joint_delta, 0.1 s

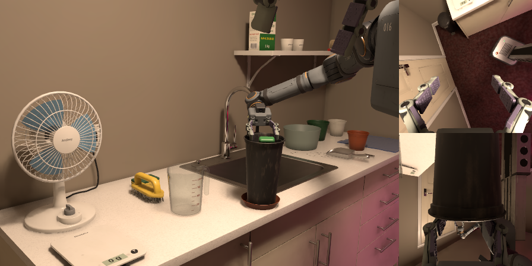R joints -19 74 67 143 -103 -122, 322 -440 245, -3 93 -36, -100 -2 1, 68. L joints 30 103 122 113 -92 149, 393 339 518, 28 -10 -96, -87 -45 -21, 106. Torso joints 935. Camera 495 782 507, 3 -98 -21, -100 -3 0

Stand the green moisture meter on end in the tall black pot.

R498501500502501498500 L501499500500499500500
